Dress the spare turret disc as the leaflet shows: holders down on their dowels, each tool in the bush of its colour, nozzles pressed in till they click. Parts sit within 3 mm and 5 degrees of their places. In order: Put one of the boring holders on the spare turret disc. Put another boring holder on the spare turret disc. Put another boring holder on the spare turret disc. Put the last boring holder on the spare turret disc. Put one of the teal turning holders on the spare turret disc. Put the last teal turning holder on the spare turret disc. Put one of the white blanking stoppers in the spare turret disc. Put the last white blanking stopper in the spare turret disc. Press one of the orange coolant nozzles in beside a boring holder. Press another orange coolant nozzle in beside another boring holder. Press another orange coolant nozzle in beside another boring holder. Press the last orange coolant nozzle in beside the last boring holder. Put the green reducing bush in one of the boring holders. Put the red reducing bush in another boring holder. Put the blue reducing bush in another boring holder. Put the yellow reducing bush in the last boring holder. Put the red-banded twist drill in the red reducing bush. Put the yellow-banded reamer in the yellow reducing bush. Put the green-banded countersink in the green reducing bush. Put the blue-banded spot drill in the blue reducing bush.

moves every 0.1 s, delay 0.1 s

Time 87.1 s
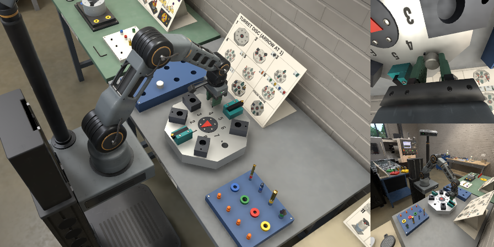C551 R536766492501600500449500586029e481666451

R500504500
hold
hold
R500501500500500500517
R500500500
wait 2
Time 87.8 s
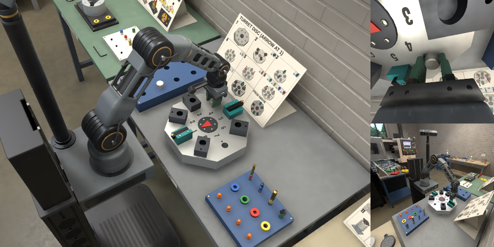C551 R536767492501600500449500586037e481666452

hold
hold
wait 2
R500492500
R499485500
R492478504
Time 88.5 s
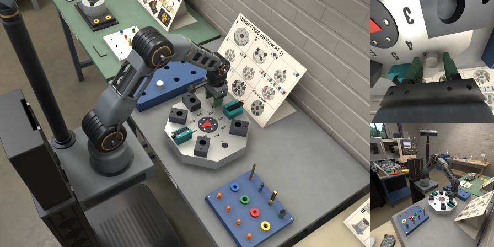C551 R536765492501600500449500586046e481666451

R482476509
R469481516
R459490521
R455497524
R454501524
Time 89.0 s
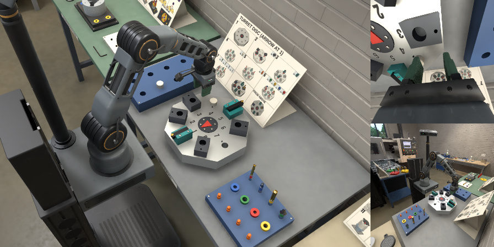C551 R521756500501600500449500586046e471660450

R454502523
R454502523
R454502524
R455504524
R456507523
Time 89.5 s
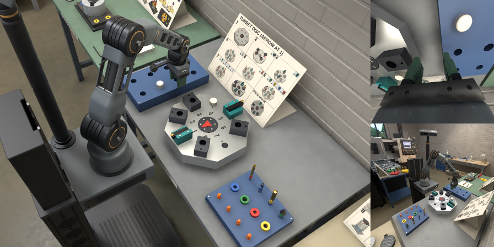C551 R496757513501600500449500586046e461657454

R460511521
R469516516
R479519511
R489517505
R496512502
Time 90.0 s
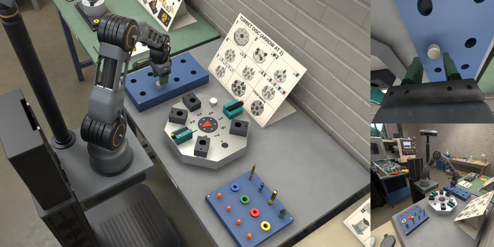C551 R479765522501600500449500586046e456659461

R499506500
R500502500
hold
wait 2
R500506500
R500512500500500500460
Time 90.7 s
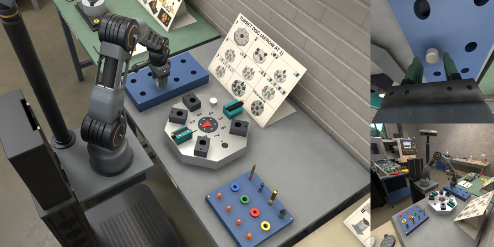C551 R479767522500600501449500586046e456661462

R501513500500500500460
R501510500500500500460
R500506500
hold
R500500500501500500463
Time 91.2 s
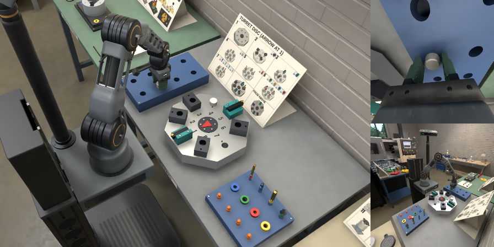C551 R479773522500600500449500586037e457663465

hold
R500500500500500500500
R500500500
hold
hold
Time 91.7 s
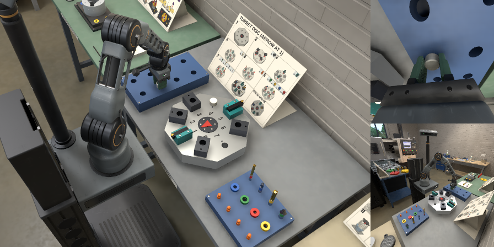C551 R479773522500600501449499586029e457663465

R500493500
R500485500
R500479500
R500476499
R503472496
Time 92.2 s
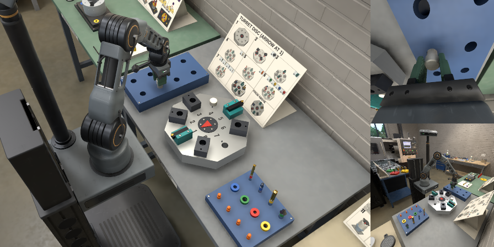C551 R479766522500600501449499586029e456661463

R507468491
R516469481
R523472471
R529480464
R532487461
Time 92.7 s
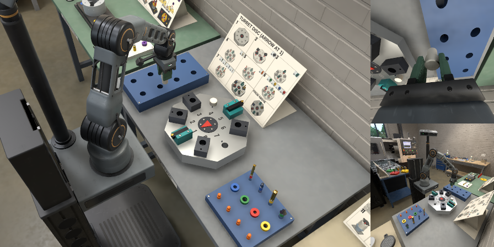C551 R488750510500600501449499586029e454653447

R533493459
R533496458
R533498458
R533499459
R533499459
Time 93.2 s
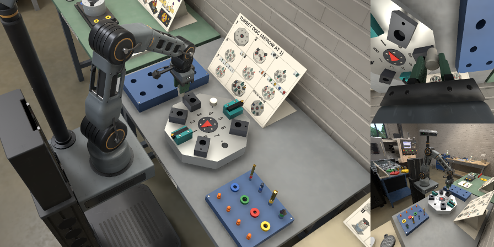C551 R506747488500600501449499586029e456650437

R534498459
R534498458
R534498458
R533499459
R534499459
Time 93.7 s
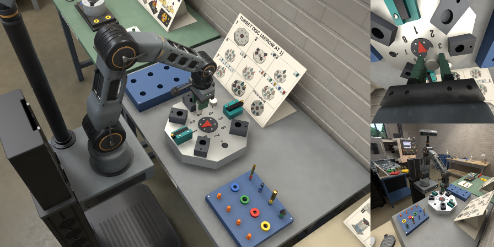C551 R522746468500600501449499586029e459650433

R534500458
R534503459
R532509461
R529516464
R521522473
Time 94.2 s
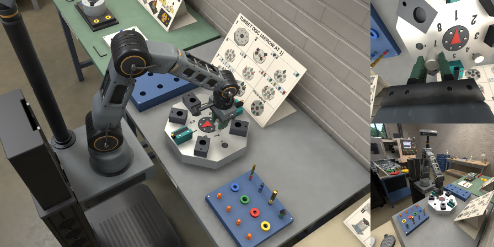C551 R539748446500600501449500586029e468653429

R514524484
R507520493
R503514497
R501507499
hold
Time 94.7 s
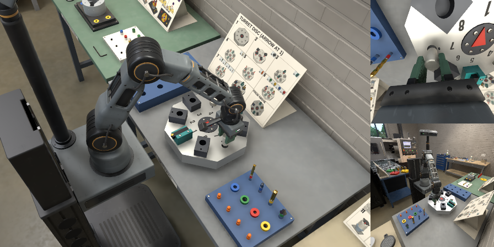C551 R545758439501600500449500586029e477657428

hold
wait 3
R499502500
R499503500
R500505500
R500505500
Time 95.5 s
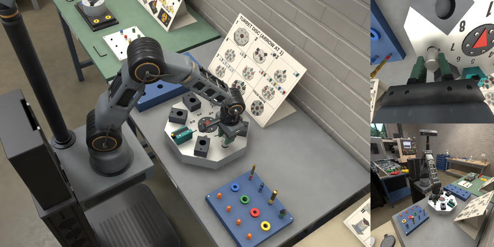C551 R545759440501600500449500586029e478657428

R500506500
R500505500
R500506500
R500507500
R500506500
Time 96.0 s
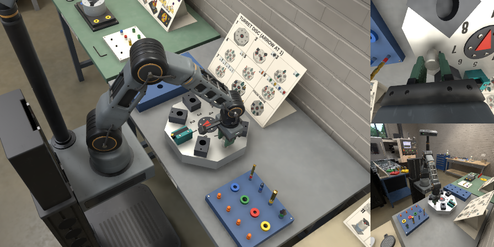C551 R545763439501600500449500586029e479658428

R500505500
R500505500
R500505500
R500506500
R500506500
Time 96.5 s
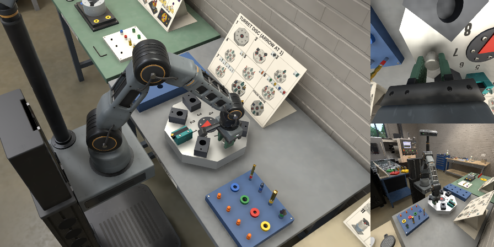C551 R545766439501600500449500586029e481659428

R500506500
R500505500
R500503500
hold
hold
R500501500500500500517
R500500500
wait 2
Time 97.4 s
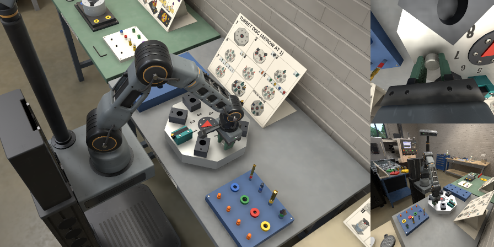C551 R545768439501600500449500586029e483660429

hold
R500499500
hold
hold
hold
